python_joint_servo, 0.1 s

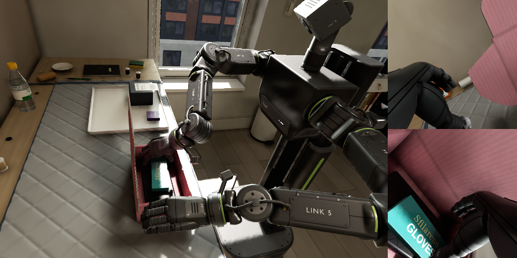R joints 101 -10 -116 69 70 -81 81, 571 70 93, -1 -34 -94, 100 -6 1, 74, tips 12 -4 105, 18 83 105, 4 83 105, -11 83 102, -23 81 89. L joints 113 74 -123 105 37 -16 76, 610 327 188, 49 -29 -82, -86 0 -51, 53, tips 12 -6 105, 18 -72 105, 3 -72 105, -10 -73 102, -23 -74 92. Torso joints 638. Base. Camera 672 596 644, -29 -74 -60, -95 27 13
right.servo_j([1.768, -0.170, -2.017, 1.213, 1.215, -1.417, 1.409])
right.gripper.move(0.074)
right.move_thumb(0.012, -0.004, 0.105)
right.move_index(0.018, 0.083, 0.105)
right.move_middle(0.004, 0.083, 0.105)
right.move_ring(-0.011, 0.083, 0.102)
right.move_little(-0.023, 0.081, 0.089)
left.servo_j([1.972, 1.295, -2.139, 1.831, 0.640, -0.284, 1.323])
left.gripper.move(0.053)
left.move_thumb(0.012, -0.006, 0.105)
left.move_index(0.018, -0.072, 0.105)
left.move_middle(0.003, -0.072, 0.105)
left.move_ring(-0.010, -0.073, 0.102)
left.move_little(-0.023, -0.074, 0.092)
torso.move(0.638)
base.move(0.000, 0.000, 0.000)

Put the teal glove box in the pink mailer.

right.servo_j([1.762, -0.143, -2.008, 1.243, 1.204, -1.392, 1.448])
right.move_index(0.018, 0.082, 0.106)
right.move_middle(0.003, 0.083, 0.106)
right.move_little(-0.024, 0.083, 0.088)
left.servo_j([1.971, 1.294, -2.139, 1.831, 0.639, -0.285, 1.323])
left.move_thumb(0.013, -0.007, 0.105)
left.move_index(0.018, -0.073, 0.105)
